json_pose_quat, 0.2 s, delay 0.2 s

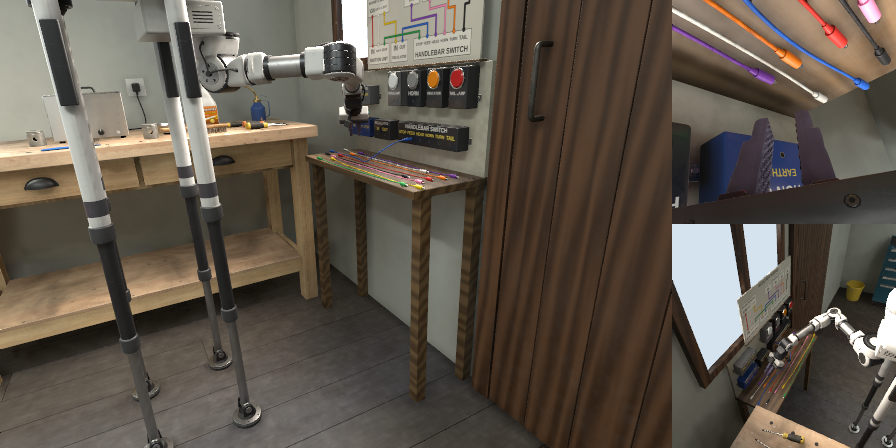R 792 141 862, 37 53 -76, -82 57 0, 20. Base. Camera -112 -1271 1061, 46 82 -33, 86 -50 -5
{"arm": {"position": [0.792, 0.141, 0.862], "rotation": [0.307, -0.432, 0.832, 0.162], "gripper": 0.020}, "base": [0.000, 0.000, 0.000]}

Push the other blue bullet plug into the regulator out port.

{"arm": {"position": [0.783, 0.226, 0.835], "rotation": [0.277, -0.558, 0.754, 0.208]}}
